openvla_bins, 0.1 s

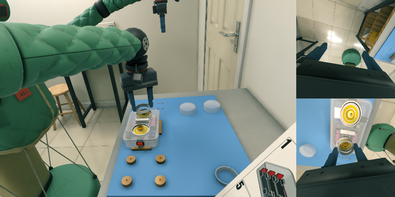R -20 24 620, 11 87 48, -95 23 -21, 49. L 79 -376 969, 11 87 48, -4 48 -87, 110. Base. Camera 402, -11 -87 -48

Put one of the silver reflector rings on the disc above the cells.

129 132 130 128 128 128 90 128 128 128 128 128 128 255 128 128 128
